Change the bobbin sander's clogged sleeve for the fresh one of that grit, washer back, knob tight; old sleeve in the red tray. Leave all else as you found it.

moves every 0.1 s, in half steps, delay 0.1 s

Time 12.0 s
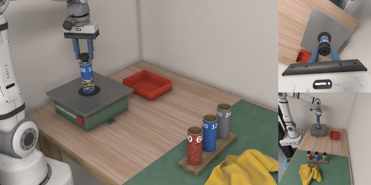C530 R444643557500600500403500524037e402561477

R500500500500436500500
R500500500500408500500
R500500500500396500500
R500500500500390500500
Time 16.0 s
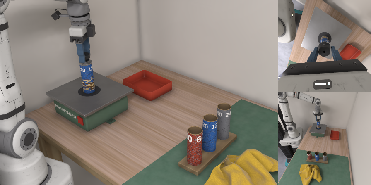C530 R444643557500600500531500595045e402561477

R500500500498612501500
R500500500500612500500
R499498498500612500500
R500500500500610500500
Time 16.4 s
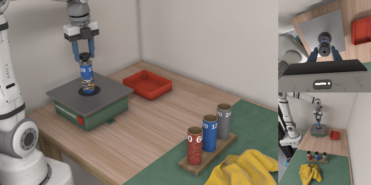C530 R444643556500600500590500545045e402561477

R501500502500610500500
R500500500498612499500
R500498500498612501500
R500500500500612500500
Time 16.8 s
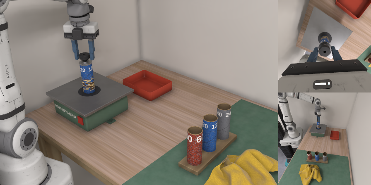C530 R444642556500600500595500469045e402561477

R500500500500612500500
R500500500499612498500
R500500500500612500500
R500500500500612500500
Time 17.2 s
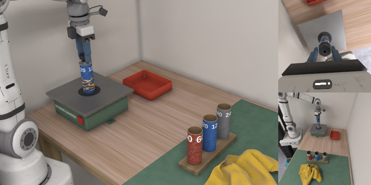C530 R444643557500600500536500407045e402561477

R500500500500612500500
R500500500498612501500
R500500500500612500500
R500498500499612498500
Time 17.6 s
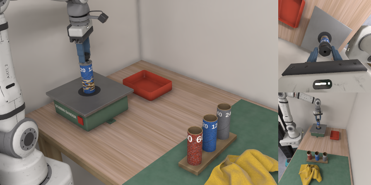C530 R444643557500600500459500409045e402561477

R500500500499610498500
R500500500500610500500
R500500500500610500500
R499498498500606500500
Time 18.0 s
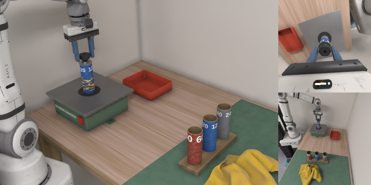C530 R444643557500600500411500455045e402561477

R500500500500596500481
R500500500500566500500
R500500500500536500500
R500500500500514500500
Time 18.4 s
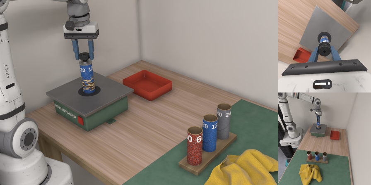C530 R444643556500600500402500521038e402561477

hold
hold
hold
hold
R500500500500468500500
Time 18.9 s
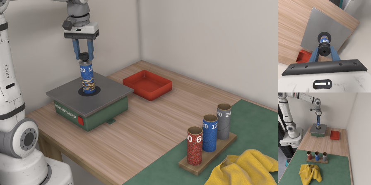C530 R444643556500600501403500524037e402561477

R500500500500434500500
R500500500500408500500
R500498500500396500500
R500498500500390500500
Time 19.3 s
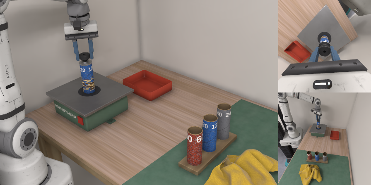C530 R444643556500600500403500477037e402561477

R500498500500388500500
R500498500500388500500
R500498500501388502500
R500498500501388502500
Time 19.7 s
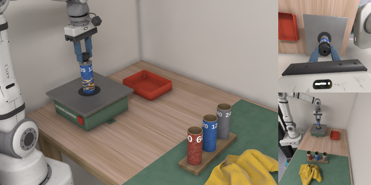C530 R444643556500600500447500415037e402561477

R500498500501388502500
R501498502501388502500
R501498502501388502500
R501498502502388501500
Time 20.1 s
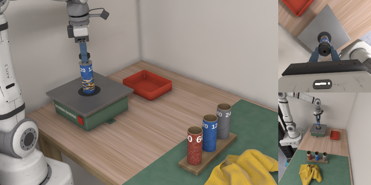C530 R444642556500600500523500403037e402561477

R501498502502388501500
R501498502502388501500
R501498502502388501500
R501498502502388501500
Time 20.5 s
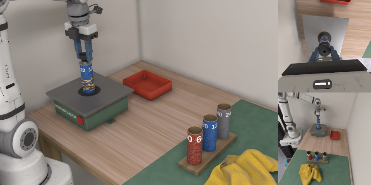C530 R444642556500600500585500448037e402561477

R501498502501388502500
R501498502501388502500
R501498502501388502500
R499498502501388502500
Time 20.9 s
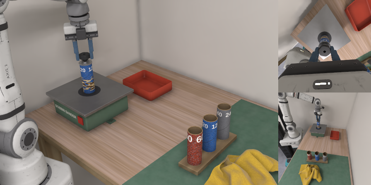C530 R444642556501600500597499523037e402561477

R499498502501388502500
R499498502501388502500
R499498502501388502500
R499498502499388502500
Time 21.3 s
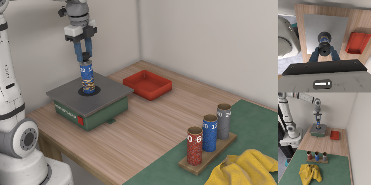C530 R444642556501600500543499590037e402561476

R499498502499388502500
R498498501501388502500
R498498501501390502500
R498498501501394502500
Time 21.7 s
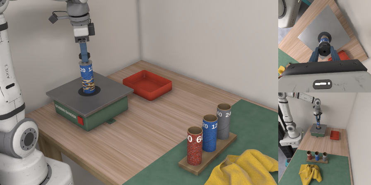C530 R444642556500600500467500594037e402561476

R498498501501406502510
R498498501500434500509
R498498501500470500500
R500500500501518502500
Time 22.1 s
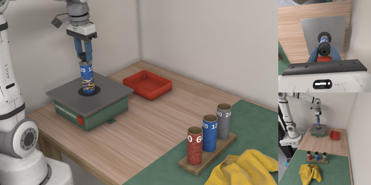C530 R444642557501600500428500569046e402561477

R502500499501558502500
R502500499500588500500
R500500500498604499500
R500500500498610501500
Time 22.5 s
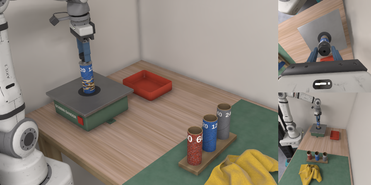C530 R444642556500600500464500593046e402561477

R500500500500612500500
R499500498500612500500
R498500499499612498500
R500500500498612499500
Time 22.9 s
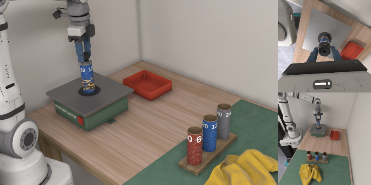C530 R444642556500600500540500592046e402561477

R500500500500612500500
R500500500500612500500
R500500500500612500500
R501498502498612501500
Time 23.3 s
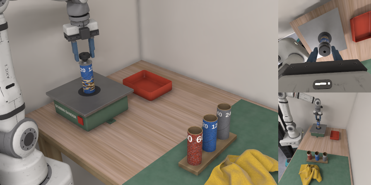C530 R444642556500600500593500536046e402561476

R500498500500612500500
R500500500500612500500
R499500498500612500500
R500500500498612501500
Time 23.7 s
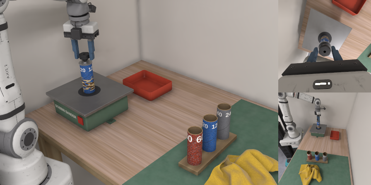C530 R444642556500600501591500459046e402561476

R500500500498610501500
R500500500499610498500
R500500500499612498500
R500498500500612500500
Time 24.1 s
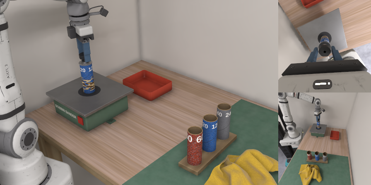C530 R444642556500600500536500407046e402561477

R500500500500612500500
R500500500500612500500
R500500500500612500500
R500498500500612500500
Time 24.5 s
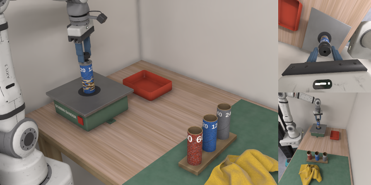C530 R444642556500600500459500409046e402561477

R500500500500612500500
R500500500500612500500
R500500500498610501500
R500500500498606499500
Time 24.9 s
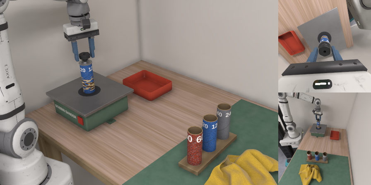C530 R444642556499600500403500474046e402561477

R500500500499594498481
R500500500500566500500
R500498500500536500500
R500500500500514500500
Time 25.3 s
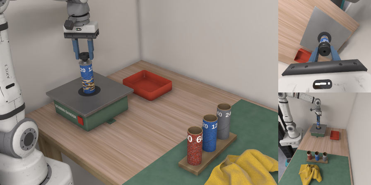C530 R444642556500600500402500521038e402561477

hold
hold
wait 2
R500500500500468500500
R500498500500434500500
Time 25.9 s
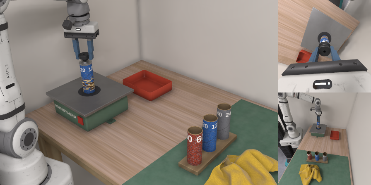C530 R444642556500600500403500524038e402561477

R500498500500408500500
R500498500500396500500
R500498500501390502500
R500498500501388502500
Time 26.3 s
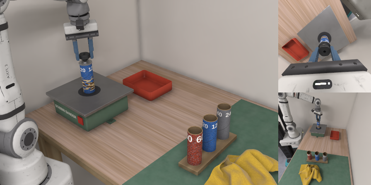C530 R444642556500600500405500468038e402561477

R500498500502388501500
R500498500501388502500
R500498500501388502500
R500498500501388502500
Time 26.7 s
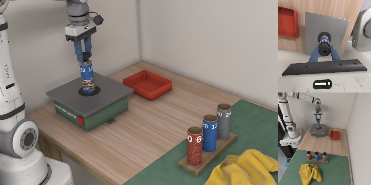C530 R444642556500600500465500406038e402561477

R501498502501388502500
R501498502501388502500
R501498502501388502500
R501498502502388501500
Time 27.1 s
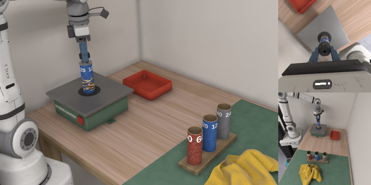C530 R444642556500600500532500405038e402561477

R501498502502388501500
R501498502502388501500
R501498502502388501500
R501498502501388502500
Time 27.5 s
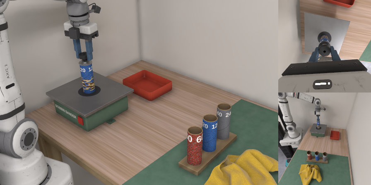C530 R444642556500600500594499465038e402561477

R501498502501388502500
R501498502501388502500
R499498502501388502500
R499498502501388504500
